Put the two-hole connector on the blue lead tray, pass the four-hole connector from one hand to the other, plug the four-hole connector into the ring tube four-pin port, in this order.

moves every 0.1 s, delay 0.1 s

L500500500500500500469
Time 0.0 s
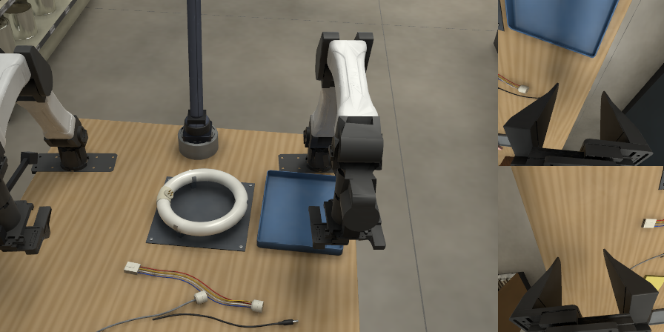C542 R399710436500600504600500501075 L547711438500600502600500501075

L498500499500502500500
L494501497499504501500
L488501493498509501500
L481501489497514502500
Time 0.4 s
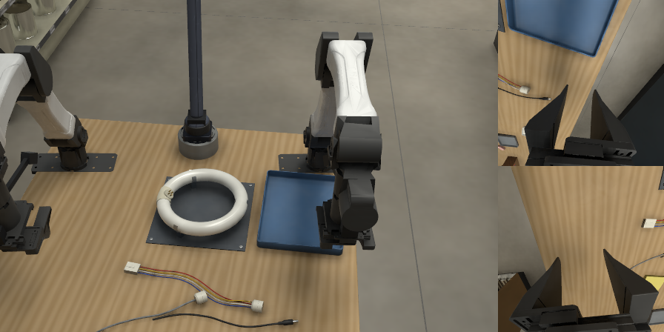C542 R399710436500600504600500501075 L546711437499600502600501498044

L474501486496518503500
L471502485496519503500
L470502486495520503500
L470502487495519503500
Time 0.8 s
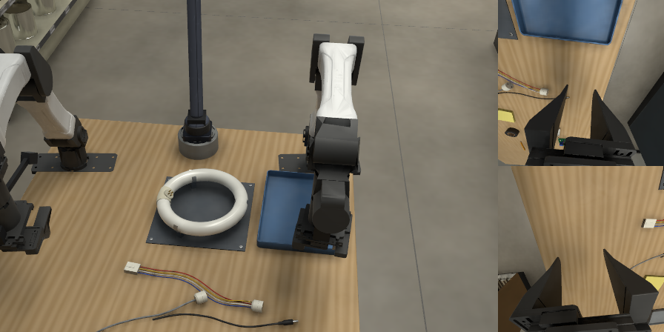C542 R399710436500600504600500501075 L537712432496600498597503475044

L469501487495519503500
L467502487496520503500
L467502488496520503500
L467502489496519503500
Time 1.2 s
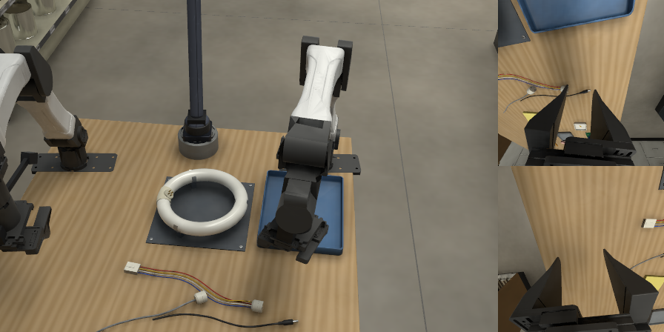C542 R399710436500600504600500501075 L525712428491599494587504451044

L467502490495519503500
L466503491495520503500
L465503493495520503500
L464502493495520503500
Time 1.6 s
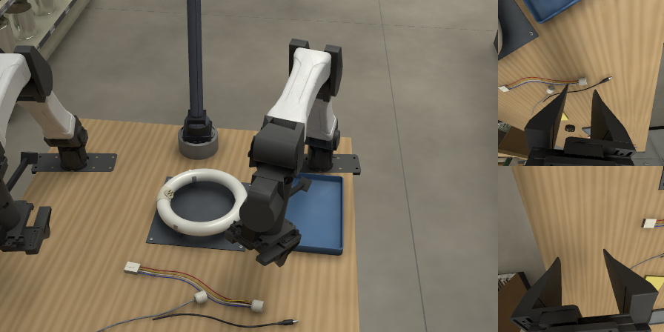C542 R399710436500600504600500501075 L514713425486599491572504431044

L463501495495519503500
L463501496496519503500
L464505497496516503500
L464510496497513503500
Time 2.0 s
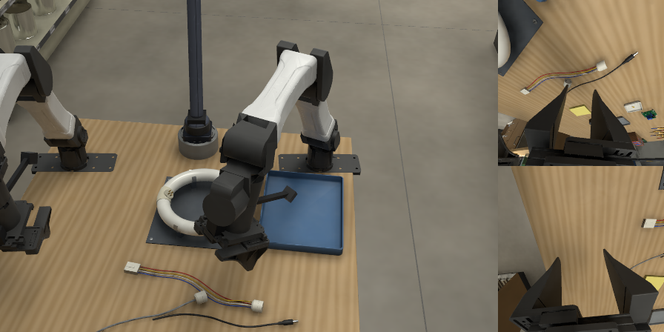C542 R399710436500600504600500501075 L500713423480597489553501415044

L467516495498509502500
L469521494
L474521495
L480518495
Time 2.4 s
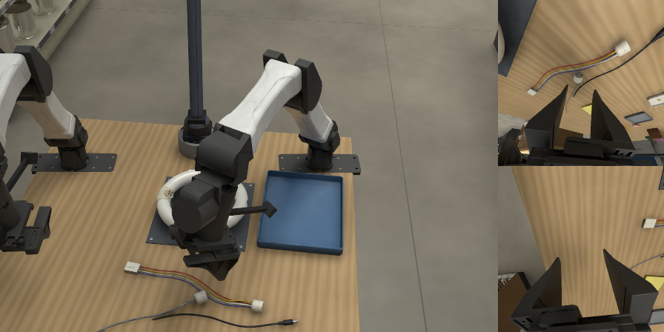C542 R399710436500600504600500501075 L489719421477597489545500410044

L486513496
L490509496
L493506497
hold
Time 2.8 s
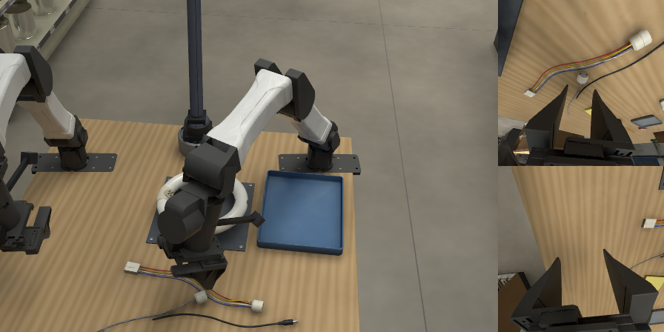C542 R399710436500600504600500501075 L484723420477597489544501410044

hold
L499502499
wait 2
L499503500500500499494
L499506499
L498510499
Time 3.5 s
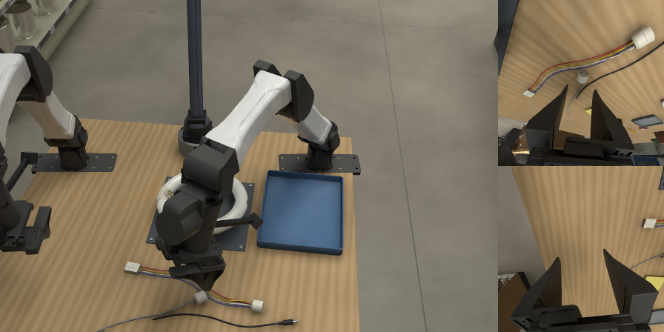C542 R399710436500600504600500501075 L484724420477597489544500410044

L498515498501500499500
L499519498503500498500
L498523497503500498500
L496522497503500498500
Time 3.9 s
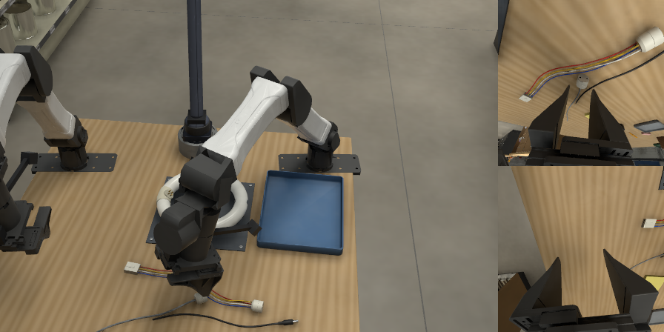C542 R399710436500600504600500501075 L484729419478597491544502410038

L497517497
L499511496501500499500
L498506499
L498504498
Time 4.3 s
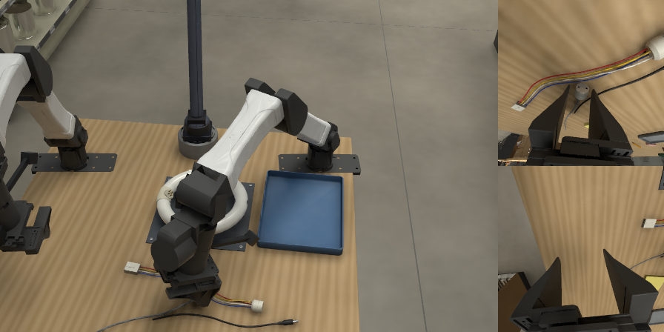C542 R399710436500600504600500501075 L483734418480598493544503410038

L500503498500500500480
hold
hold
L500503500500500500495
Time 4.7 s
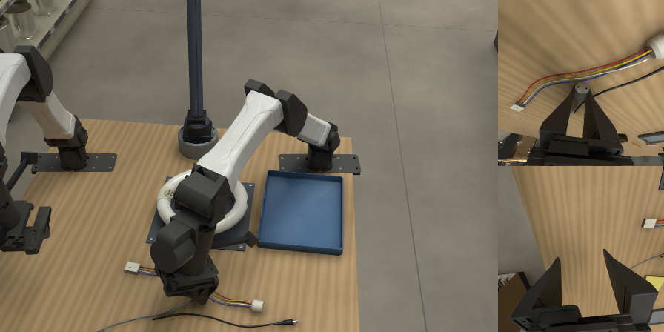C542 R399710436500600504600500501075 L483735418479598493544503410021

L500503500
L499503501500501499494
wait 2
R502500500498498500473 L501494500500497500500
R504499500496495499500 L501484501500494501500
R506499500492491498500 L502467506499490502500
R510498499489487498500 L505450510498485502500
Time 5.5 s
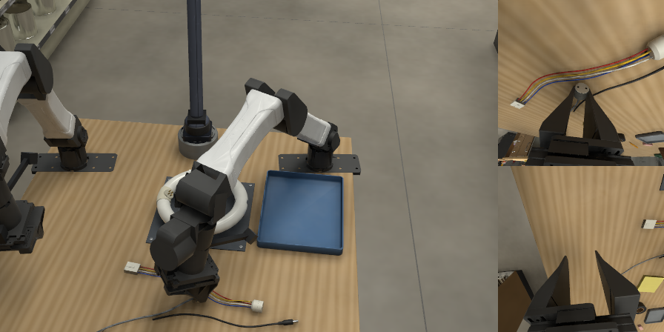C542 R400711436501600501600499505048 L483732418479598493548504413021

R513497499486485497500 L509436511497482503500
R514497499486484497500 L512432513497481504500
R513497499486484497500 L514435515497481504500
R513497499486484497500 L516440518498481504500
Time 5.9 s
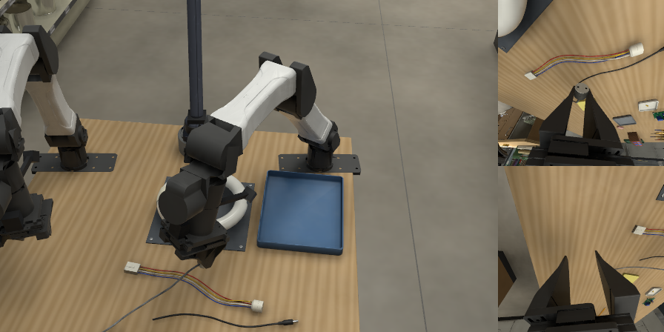C542 R404710435506599484597498524048 L486711423478596485567504425021

R513497499486484497500 L516446521498481504500
R513497499485484497500 L517452523499480503500
R514497499485484497500 L519458526498479503500
R514497500485484498500 L521464530498479503500
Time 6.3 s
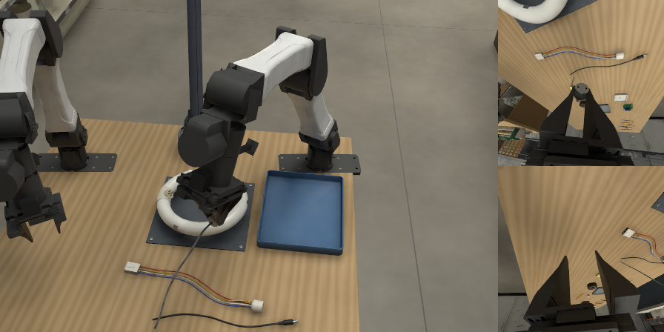C542 R409709435514594469590501543048 L492692430478595478583506444021

R514497499486484498500 L523469533499479503500
R514497499486484498500 L524474534500479502500
R514497499485485497500 L525479534500479502500
R515498500485485497500 L525483535499479503500
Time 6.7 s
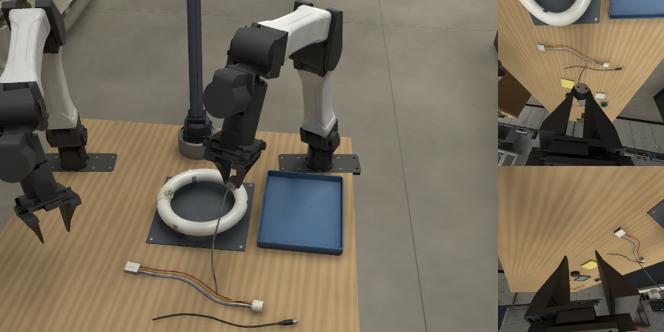C542 R414708435524587456580507560048 L499681442481593470594509468021

R515497500485484498500 L525486535499479503500
R515496500485484498500 L525487534498479504500
R514496500485484498500 L524489533498479504500
R513496501485485498500 L524491534498479504500
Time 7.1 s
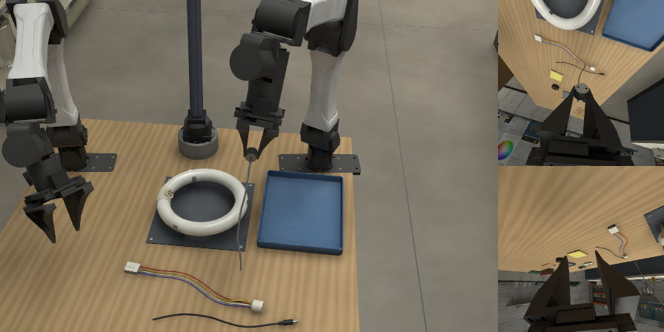C542 R419707435537576447567518572048 L508675454485592463599514494021

R513497501485485498500 L524495535498480505500
R514496501485484498500 L524497536498480505500
R514496501485484498500 L525498539497481505500
R515496501485484498500 L526499540495482506500
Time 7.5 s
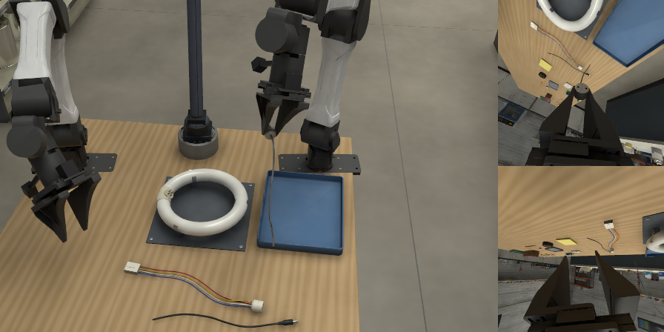C542 R423705435549564442554530579048 L516673467489589456596521519021

R515497501484485498500 L527502539493482507500
R514496501484485498500 L525505537493483507500
R514496501484485499500 L521512532495484505500
R514496501484485499500 L518520524498486503500
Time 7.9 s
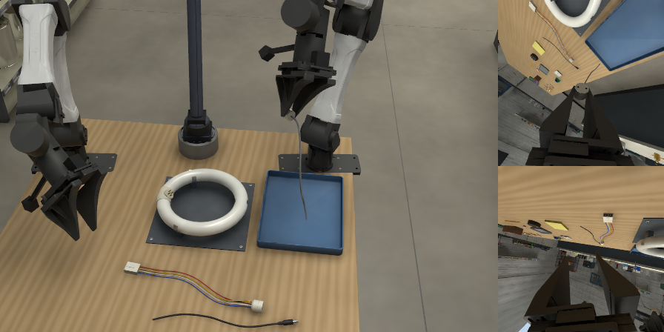C542 R428704435562551441539545580048 L525673480491583445587533536021

R514497501484486499500 L511532512503489500500
R514497502484486498500 L504541502508493496500
R512496501484486498500 L497552494512497494500
R513496502484485499500 L496557492514498493500
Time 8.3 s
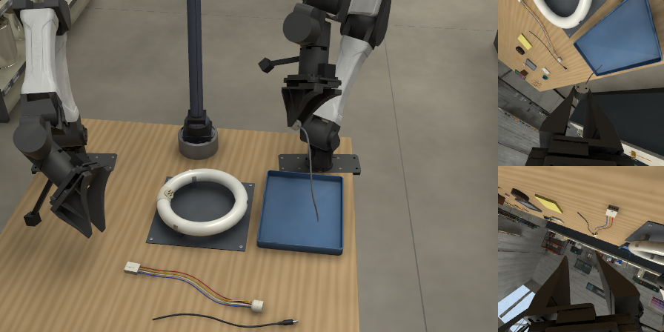C542 R434703436574538444526561575048 L528686483499586449582530548021

R512497501484486499500 L497560496515499493500
R512498501485486499500 L500561499515499493500
R511499501485486499500 L504559504515500493500
R512498501485486499500 L505556508514500493500
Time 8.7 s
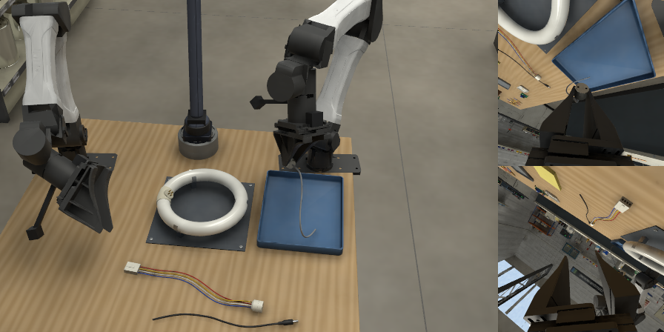C542 R438701436584526452514575565048 L527708481509593465583513554021

R512498503484486499500 L505545510511500495500
R512498504484486499500 L504534510509500497500
R512499504484486499500 L503522508506500498500
R512500503485487499500 L503515506504500499500
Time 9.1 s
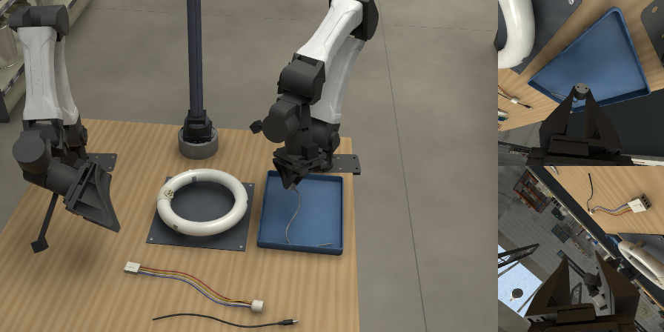C542 R443700437592515464505587549048 L529723484515596478584500555021

R511499502485488499500 L502508504503500500500
R509499502486489499500
R508500502489490499500
R506500502492492500500
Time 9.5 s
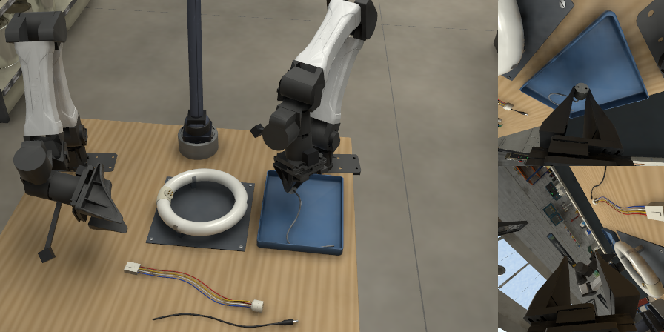C542 R447700438597508477500595532048 L530726485515597481584498555021

R504499500494495500500
R503497499495497500500
hold
R500499498
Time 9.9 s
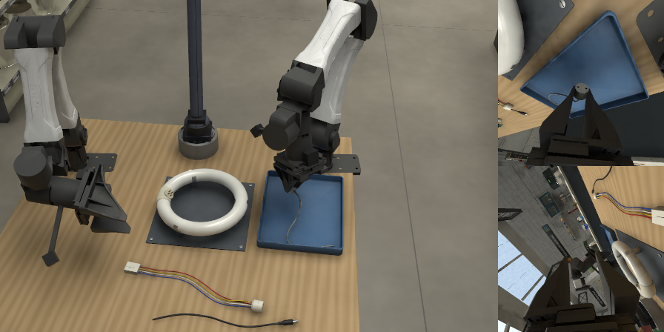C542 R449699438598506483498597525048 L530726485516597481584498555021

hold
R500499498499499500500
hold
R501500500
hold
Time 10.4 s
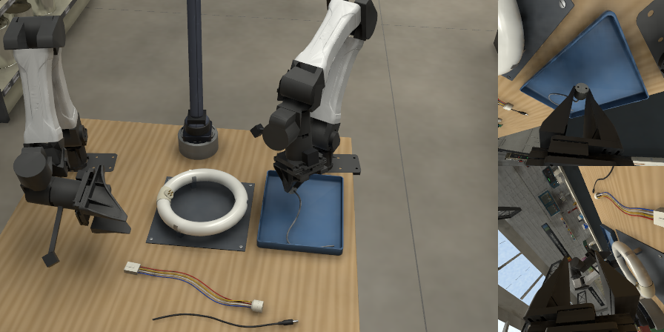C542 R449699438598506483498597525048 L530726485516597481584498555021

L500504501
L501506501
L503510500
L503513499
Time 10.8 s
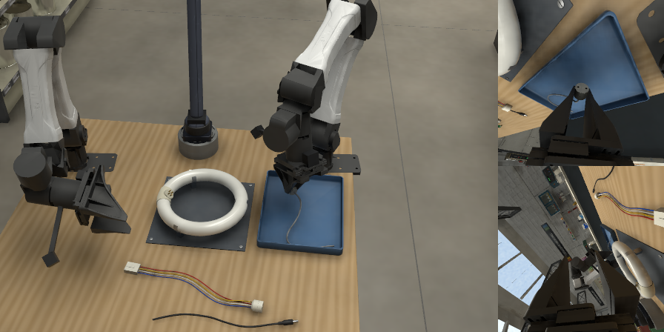C542 R449699438598506483498597525048 L530727486516597481584497555021

L503516499
L502516499
L501513500
L501510500500500500500
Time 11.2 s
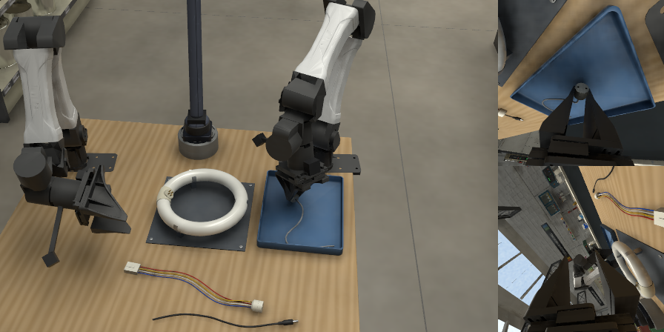C542 R449699438598506483498597525048 L531732485516597481584497555021

L501506500
L501504500500500500512
hold
hold
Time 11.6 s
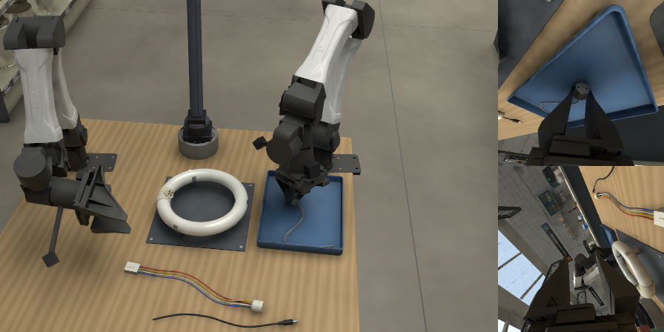C542 R449699438598506483498597525048 L531734485516597481583498555032

hold
hold
hold
hold
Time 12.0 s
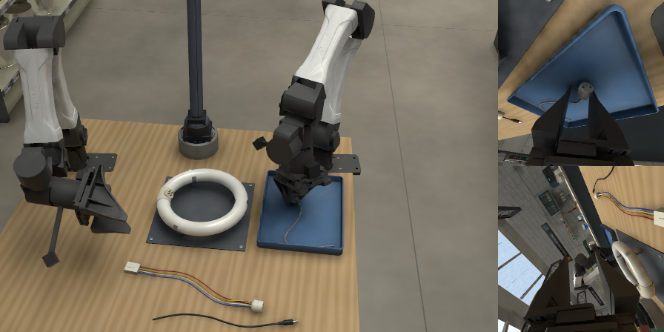C542 R449699438598506483498597525048 L531734485516597481583498555033

L500494500501499500500
L500485499501497501507
L499473494501494502500
L496465486501491503500
L490463474502487504500
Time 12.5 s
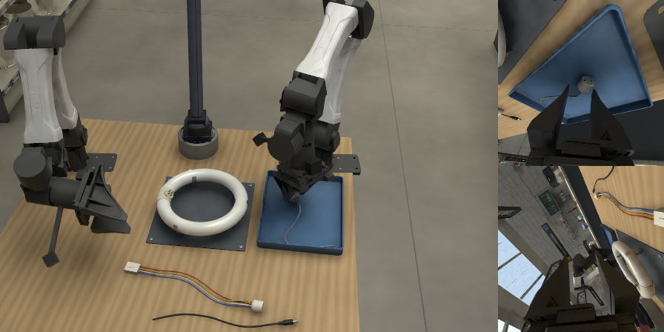C542 R449699438598506483498597525048 L531729485516597483581497558040

L485467464503485505500
L482474455504484505500
L480480449504483505500
L480486446504483504500
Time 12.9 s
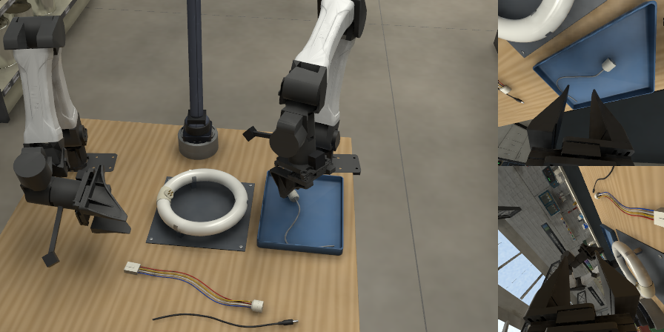C542 R449699438598506483498597525048 L526717473513599489570499572040

L481491446504482504500
L484496445504482505500
L487501445504482505500
L489507443504481504500
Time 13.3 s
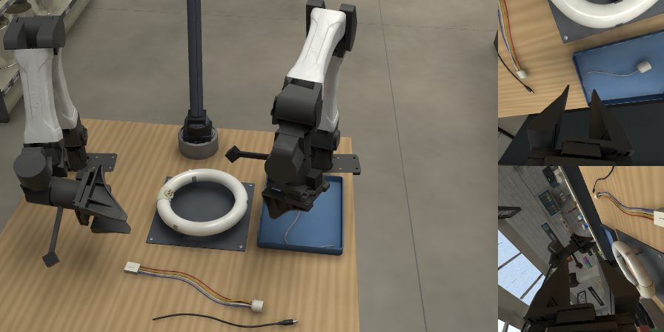C542 R449699438598506483498597525048 L520712453509600496552498586040

L490513444504481504500
L492518447504483504500
L493521449504486503500
L493522455503490502500
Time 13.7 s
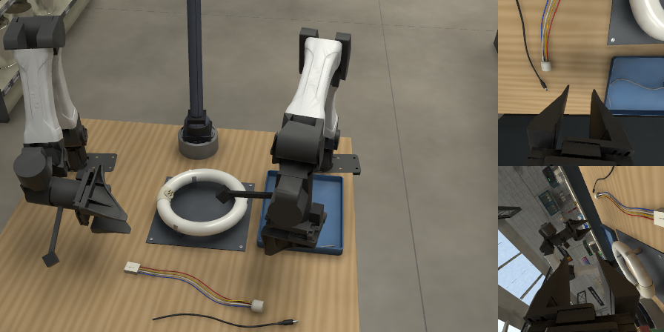C542 R449699438598506483498597525048 L516716432504600503530496595040

L494521463502494501500
L495517472
L495514479
L496510486
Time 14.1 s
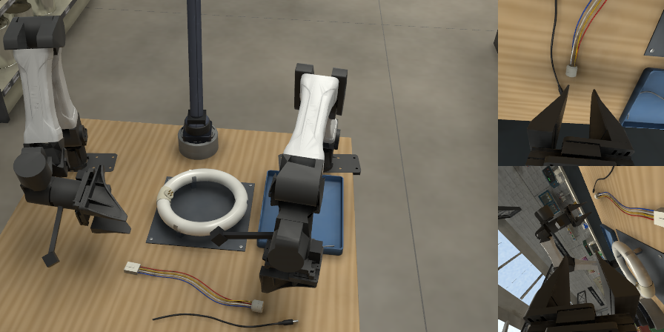C542 R449699438598506483498597525048 L514723418502600506522493597040

L498507491
L499505495
hold
L500502498
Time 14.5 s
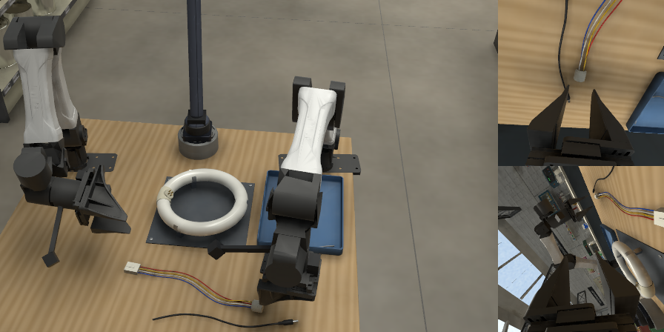C542 R449699438598506483498597525048 L512725414502600506522493597040

hold
L499501499
hold
L499502499500500501494
L499504498
L499508499
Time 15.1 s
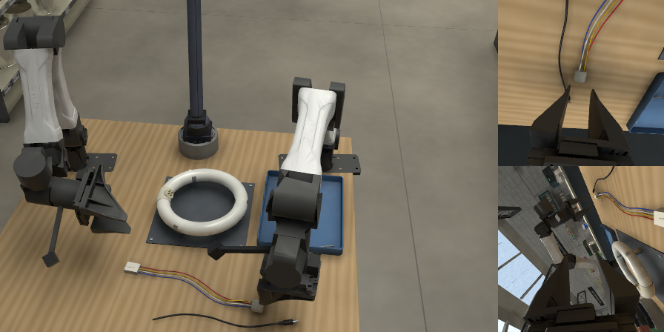C542 R449699438598506483498597525048 L513725414501600506522494597034

L498513499
L499517499
L499518499
L499516500
